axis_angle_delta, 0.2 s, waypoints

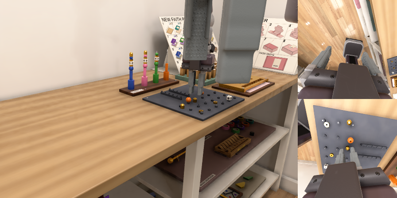R 288 -350 42, -1 0 -100, 83 -56 0, 19. L 470 198 254, 0 0 -100, 0 -100 0, 94. Base. Camera 576 457 303, -15 -93 -33, -99 15 3

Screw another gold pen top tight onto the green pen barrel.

right position: 0.0 -0.1 0.0; rotation: 0.47 -0.18 -0.86 0.2
left position: 0.0 0.0 0.0; rotation: -0.56 -0.83 0.01 0.1
base: 0.0 0.0 0.0
